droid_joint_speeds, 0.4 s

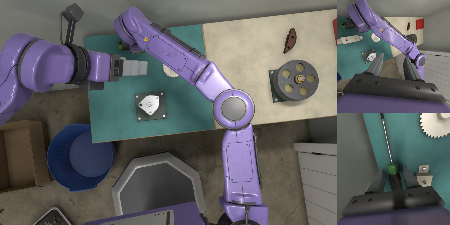R joints 93 14 79 57 65 92 107, 653 -84 19, 14 0 -99, -99 2 -14, 50. L joints 125 23 86 82 114 79 14, 487 -73 345, 6 -63 -77, -43 -71 55, 56. Torso joints 689. Camera 320 -127 930, 9 -1 -100, -19 -98 -1

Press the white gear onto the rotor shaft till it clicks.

[0.12, 0.08, -0.01, 0.14, -0.01, 0.08, -0.02, 0.46, 0.00, 0.00, 0.00, 0.00, 0.00, 0.00, 0.00, 0.41, 0.000]
